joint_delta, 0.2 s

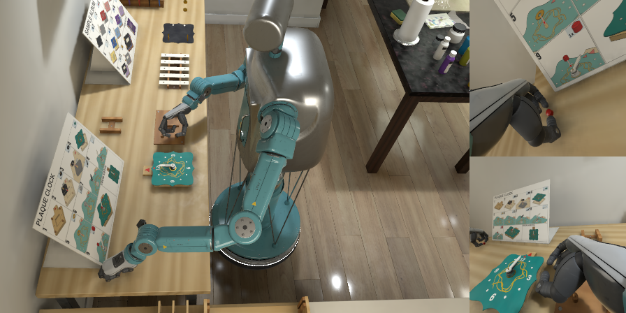R joints 6 18 -33 124 22 -52 58, 394 16 64, -1 79 -62, 100 1 0, 8, tips 18 31 106, 18 64 108, 6 44 74. L joints 36 59 -34 75 44 -49 33, 546 524 1, 1 1 -100, -94 -35 -1, 12, tips 18 -28 107, 18 -66 108, 6 -43 74. Torso joints 307. Base. Camera 313 1066 1333, -9 -60 -79, -100 4 8

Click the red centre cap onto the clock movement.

R500500500500500500500499t500500500m500500500 L499498499497497503500501t501499500i500500500m501500500
